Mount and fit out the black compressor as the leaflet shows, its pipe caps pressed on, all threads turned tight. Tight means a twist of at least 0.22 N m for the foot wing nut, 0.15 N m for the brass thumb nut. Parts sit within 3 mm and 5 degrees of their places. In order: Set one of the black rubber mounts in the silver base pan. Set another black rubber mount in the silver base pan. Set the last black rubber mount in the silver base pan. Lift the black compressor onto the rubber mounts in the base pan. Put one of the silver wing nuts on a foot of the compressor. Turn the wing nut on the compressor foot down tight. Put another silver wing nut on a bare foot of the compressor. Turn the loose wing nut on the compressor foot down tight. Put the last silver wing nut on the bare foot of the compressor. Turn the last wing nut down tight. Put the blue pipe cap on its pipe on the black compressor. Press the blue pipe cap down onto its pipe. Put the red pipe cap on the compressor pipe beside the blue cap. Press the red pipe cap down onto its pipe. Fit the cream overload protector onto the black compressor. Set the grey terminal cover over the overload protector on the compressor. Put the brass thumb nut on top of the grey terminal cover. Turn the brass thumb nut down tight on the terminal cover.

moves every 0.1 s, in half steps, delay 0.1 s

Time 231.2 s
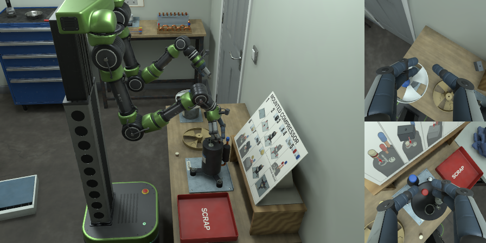C536 R546742550530585457447477418026t500478645i512521647m488521646e447735559 L536727668545585527552500415028t500523646i512478646m488478647e435736668

R501468463504490496500t500480500i500521500m500520500 L460552417491506513500
R502480445507484493500t500477500i500523500m500523500 L452560401489508515500
R502494436508482491500 L448564394489508515500
R499506434508480491500 L446564390489508515500
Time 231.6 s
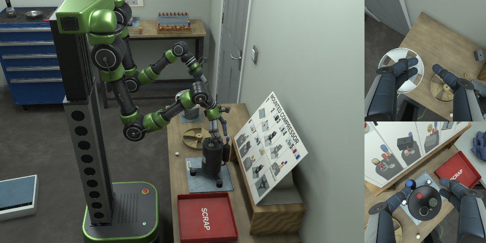C536 R547738544535585461452481415070t500455646i512543647m488543647e448735556 L529736654539589521549499413028t500523646i512478646m488478647e428737667

R497514432510480493500m500504500 L446564390491508516500
R495522435510480493500t500499500 L446562390491508516500
R493526437510482493500 L445560389491508516500
R491530440508482494500 L445558389489508515500
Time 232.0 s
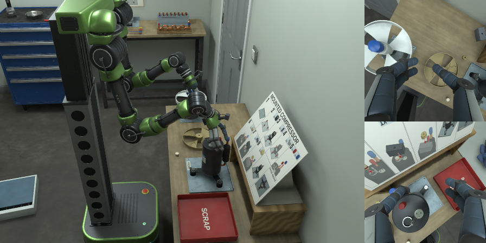C536 R547740533543586471461488409081t500450646i512548647m488549647e445735553 L520747636532594515545499411029t500523646i512478646m488478647e423737668

R489532441508482494500 L445556389489508515500
R488536442507482495500 L445556389489506515500
R487538447508482497500 L445558389491506516500
R484542450507482498500 L445560389491508516500
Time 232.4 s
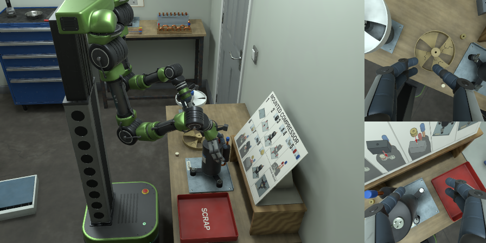C536 R546746523548585480471494404081t500450646i512548647m488549647e444735551 L511757616524597509542498409029t500523646i512478646m488478647e422737668

R484544452507482498500 L446562390491508516500
R484548455506484500500 L448566392489508517500
R486550460506484503500 L449570396489508517500
R487548467504486504500 L454576406488508519500
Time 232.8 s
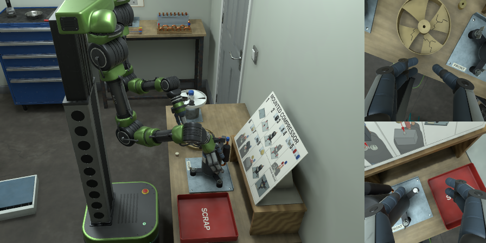C536 R543754515551586489481498402081t500450646i512548647m488549647e444735548 L501768598515599504538498408029t500523646i512478646m488478647e424737665

R492540473503488503500 L462580421488508519500
R494526483501492501500 L474572446489508517500
L485560469492506514500
L492536488
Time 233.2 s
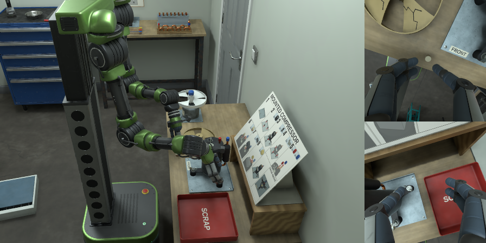C536 R542761511550587494488500401081t500450646i512548647m488549647e445735546 L495781584504600498534497406029t500523646i512478646m488478647e426737663

hold
hold
hold
hold
